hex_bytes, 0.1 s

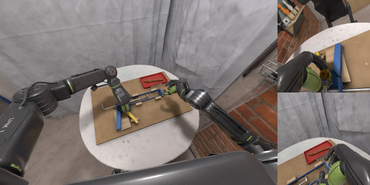R 147 477 399, -68 67 31, 42 1 91, 18, tips 17 24 106, 17 70 108, 6 44 74, -10 40 66, -22 39 59. L -98 561 322, -1 100 1, -64 -1 77, 30, tips 14 -24 125, 24 -68 125, 7 -69 125, -10 -43 56, -22 -41 51. Base. Head -9 52. Camera 625, 0 79 61, 100 0 0

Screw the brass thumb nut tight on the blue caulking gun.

800800800800800800CE18008008008008008008008008008008008008008008008078017F480A81055EAE780080080080080080080080080080080E82C80F81282A800800800800800
